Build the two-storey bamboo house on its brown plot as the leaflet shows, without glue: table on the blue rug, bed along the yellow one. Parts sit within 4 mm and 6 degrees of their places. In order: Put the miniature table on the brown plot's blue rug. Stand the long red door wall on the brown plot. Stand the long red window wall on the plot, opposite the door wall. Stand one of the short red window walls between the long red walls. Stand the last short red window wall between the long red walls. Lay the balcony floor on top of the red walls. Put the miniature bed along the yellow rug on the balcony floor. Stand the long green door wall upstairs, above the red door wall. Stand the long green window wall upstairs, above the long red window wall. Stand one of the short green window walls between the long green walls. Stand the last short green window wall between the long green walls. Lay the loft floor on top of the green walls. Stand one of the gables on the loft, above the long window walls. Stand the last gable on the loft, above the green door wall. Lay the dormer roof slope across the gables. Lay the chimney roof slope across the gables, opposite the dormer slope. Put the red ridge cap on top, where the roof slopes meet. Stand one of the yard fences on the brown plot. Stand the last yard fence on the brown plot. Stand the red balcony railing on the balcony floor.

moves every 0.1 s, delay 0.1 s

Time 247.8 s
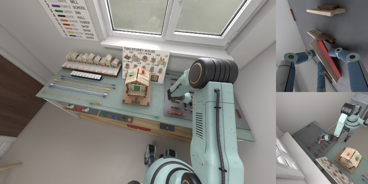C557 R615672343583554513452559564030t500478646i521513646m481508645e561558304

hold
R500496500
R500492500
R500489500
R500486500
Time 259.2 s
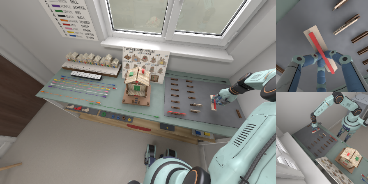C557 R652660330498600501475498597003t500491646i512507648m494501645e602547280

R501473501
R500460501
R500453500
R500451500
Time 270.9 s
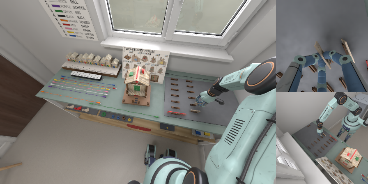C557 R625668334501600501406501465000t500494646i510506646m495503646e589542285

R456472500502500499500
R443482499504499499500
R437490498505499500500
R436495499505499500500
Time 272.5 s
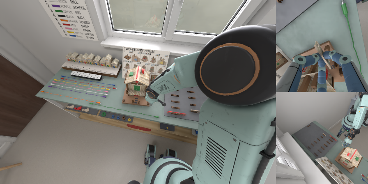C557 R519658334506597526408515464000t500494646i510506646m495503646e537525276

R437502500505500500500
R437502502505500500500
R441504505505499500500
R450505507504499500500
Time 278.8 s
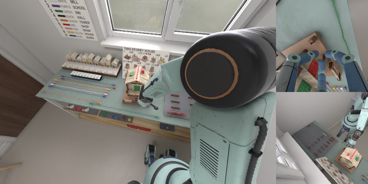C557 R519662329502597526407511464018t500483646i514508646m485508646e539524277

R560500495495501496500
R560500496495501496500
R561501496495501496500
R561501496495501496500
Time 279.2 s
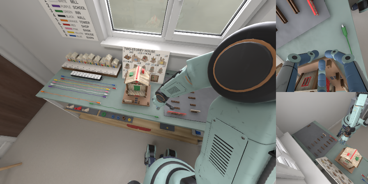C557 R546662327507598518407513465018t500483646i514508646m485508646e551523276

R561500496494501496500
R561500496494501496500
R560500496495501496500
R561500496495501496500
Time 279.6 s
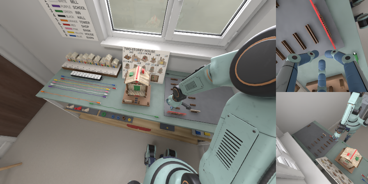C557 R572662324512599510407514465018t500483646i514508646m485508646e562524277

R562501496494501496500
R562502496494501495500
R558503497494500495500
R553504497494500496500
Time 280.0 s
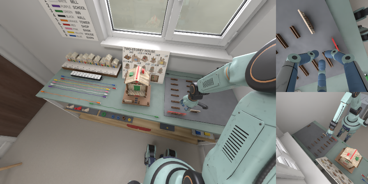C557 R599663322517599502407516466018t500483646i514508646m485508646e572528278

R545506497496501496500
R532508498
R518507500
R507504500
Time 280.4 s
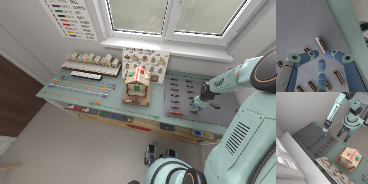C557 R616666320520598497408518466018t500483646i514508646m485508646e579532281

hold
hold
R500509501500499500500
R499519501
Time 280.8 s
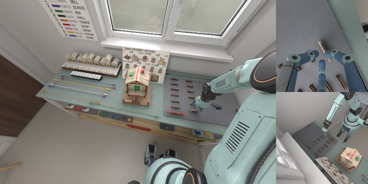C557 R617666320521598497408518465018t500483646i514508646m485508646e580533282

R499523501
R500520500501500499500
R500512500
R499504500
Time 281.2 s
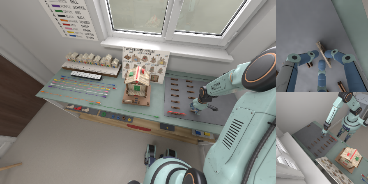C557 R617675320521598497408519465018t500483646i514508646m485508646e582539286

hold
R500500500t500505500i496498500m504498500
hold
Rt500505500
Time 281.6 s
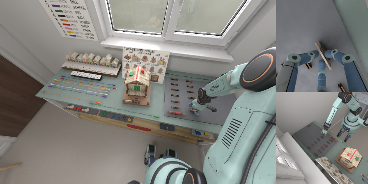C557 R616676321521598498408519465014t500485647i513507646m487508646e582539286

Rt500505500i496498500m504498500
Rt500505500i501500500m504498500
Rt500505500i501500500m504498500
Rt500505500m505497500
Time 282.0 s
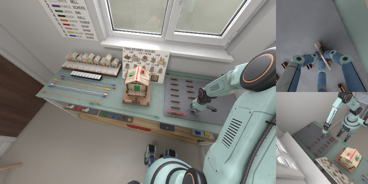C557 R617676321521598498408519465006t500491647i512507647m491505647e582539286

Rt500504500m505497500
Rt500502499i497499499m502499499
Rt500508495i488494494m510494493
Rt500515490i480489487m519490485
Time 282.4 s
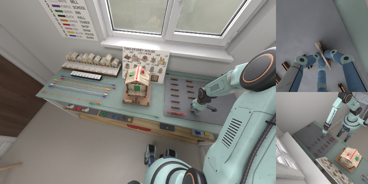C557 R617676321521598498408519465004t500493647i512507647m492504648e582539286

Rt500519488i476486483m524487481
Rt500517489i479487485m521489484
Rt500512493i484490490m515491489
hold
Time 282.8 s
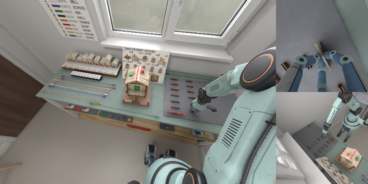C557 R617676320521598498408519465000t500495646i510507646m494504646e582539286

hold
R500491500
R497482501
R484482501
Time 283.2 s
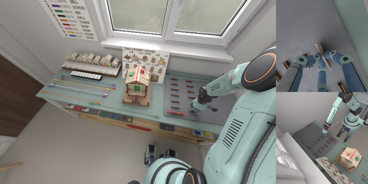C557 R616672321521598498408519465000t500495646i510507646m494504646e580536284

R468486502
R453488503503499499500
R442490503506499499500
R437492503507499499500t500513492i483489489m517490488
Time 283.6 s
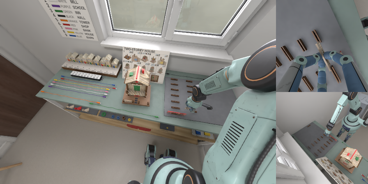C557 R597666322523597503409522465000t500495646i510507646m494504646e570529281

R437493503507499500500
R437494504506499500500t500515491i481487487m519489486
R436495504505499500500t500517490i479486485m521488484
R437495503505499500500t500518489i478486484m522487483
